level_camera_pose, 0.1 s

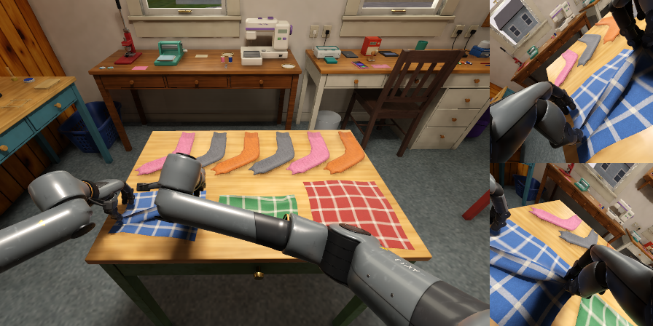R -153 516 433, 0 100 -2, -6 2 100, 0, tips 16 40 124, 24 52 125, 6 51 125, -14 42 56. L -352 536 410, 0 100 2, -4 2 -100, 40, tips 17 -19 124, 26 -75 125, 6 -75 125, -13 -40 67. Base. Head -5 41. Camera 687, 0 66 75, 100 0 0
R462629358500600498494502600000t500500500i500500500m500500500r500500500 L412634352500600502496502400040t500500500i500500500m500500500r500500500 B500500500 E500500

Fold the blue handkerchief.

Rt502518493i499489496m500493496 L412633353500600502496502400040m500501500
